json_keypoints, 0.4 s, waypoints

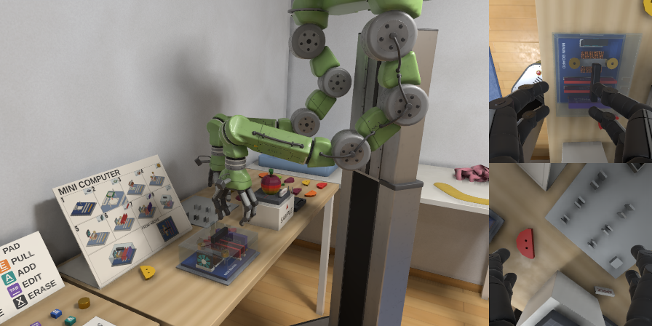R 364 -300 119, 2 1 -100, -8 -100 -1, 126, tips 18 -84 140, 18 84 141, -18 84 141, -18 -84 140. L 410 22 165, 1 -1 -100, 65 -76 1, 56, tips 19 35 146, 18 -37 147, -18 -37 146, -18 34 146. Base. Camera 728 961 616, -33 -90 -28, -94 34 1
{"right": {"points": [361.4, -300.5, 238.6, 369.7, -226.9, 119.3, 357.9, -372.5, 118.0], "thumb": [18.5, -84.3, 140.3], "index": [18.4, 84.4, 140.5], "middle": [-18.4, 83.9, 140.9], "ring": [-18.4, -83.7, 140.5]}, "left": {"points": [408.5, 22.7, 285.1, 434.6, -7.0, 165.7, 385.7, 50.8, 164.6], "thumb": [18.5, 35.2, 146.2], "index": [18.4, -36.6, 146.6], "middle": [-18.4, -37.3, 146.3], "ring": [-18.4, 34.1, 146.3]}, "base": [0.0, 0.0, 0.000]}

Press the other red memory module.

{"right": {"points": [361.4, -300.0, 238.8, 369.8, -226.4, 119.4, 358.0, -372.1, 118.3], "thumb": [18.5, -84.4, 140.2], "index": [18.4, 84.3, 140.6], "middle": [-18.4, 84.2, 140.7], "ring": [-18.4, -83.5, 140.9]}, "left": {"points": [378.8, 56.8, 318.2, 404.8, 26.9, 198.3, 354.4, 87.5, 198.2], "thumb": [18.5, 37.3, 146.7], "index": [18.4, -37.7, 147.0], "middle": [-18.4, -37.0, 146.0], "ring": [-18.4, 37.9, 146.5]}, "base": [-0.1, 0.1, 0.000]}
